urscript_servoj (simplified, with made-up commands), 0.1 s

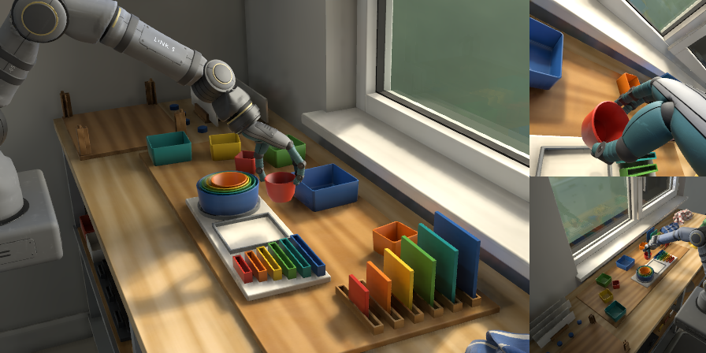R joints 27 31 17 95 -54 27 65, 579 -155 127, 2 -2 -100, 80 -60 3, 54, tips 13 11 105, 18 78 107, 3 76 105. Torso joints 536. Base. Camera 123 -1283 651, 33 86 -39, 93 -37 -4
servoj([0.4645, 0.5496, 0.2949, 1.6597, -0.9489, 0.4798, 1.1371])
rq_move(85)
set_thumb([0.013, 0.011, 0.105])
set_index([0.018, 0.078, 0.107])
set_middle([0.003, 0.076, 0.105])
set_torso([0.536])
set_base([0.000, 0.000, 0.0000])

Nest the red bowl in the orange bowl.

servoj([0.4051, 0.3978, 0.3256, 1.8336, -0.9548, 0.4886, 1.2096])
rq_move(131)
set_thumb([0.013, 0.021, 0.104])
set_index([0.018, 0.077, 0.107])
set_middle([0.004, 0.067, 0.104])
set_base([0.000, 0.000, 0.0001])
